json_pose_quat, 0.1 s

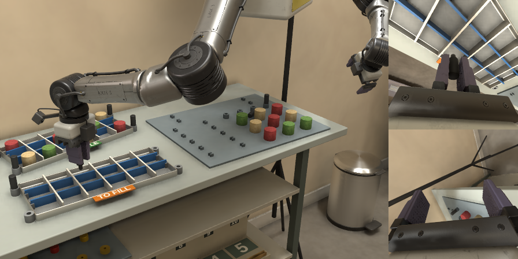R -250 -231 159, 37 -62 -69, -49 50 -71, 94. L 308 572 110, 0 -1 -100, -2 -100 1, 17. Base. Camera -386 1356 644, 39 -82 -42, -90 -43 0
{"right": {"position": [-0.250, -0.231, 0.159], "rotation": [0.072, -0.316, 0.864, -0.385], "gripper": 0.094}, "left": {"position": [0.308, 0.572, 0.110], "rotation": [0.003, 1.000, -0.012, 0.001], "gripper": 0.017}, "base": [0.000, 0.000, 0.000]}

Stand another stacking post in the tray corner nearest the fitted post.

{"left": {"position": [0.324, 0.633, 0.109], "rotation": [0.001, 1.000, -0.012, 0.001], "gripper": 0.000}}
